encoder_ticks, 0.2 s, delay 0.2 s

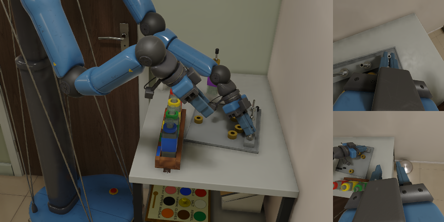R joints 14 16 113 25 -93 -30, 609 -247 291, 60 29 -74, 44 -90 0, 42. L joints -16 33 42 8 -33 -12, 726 17 63, 62 -26 -74, -38 -93 0, 7. Torso joints 825. Base. Camera 771 -1067 807, -26 80 -54, 94 33 2
2204,2227,3328,2336,986,1705,42,1871,2426,2524,2143,1668,1913,7,825,0,0,2048

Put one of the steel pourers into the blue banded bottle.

2205,2226,3330,2337,986,1705,42,1856,2359,2745,2121,1515,1941,0,825,0,0,2048
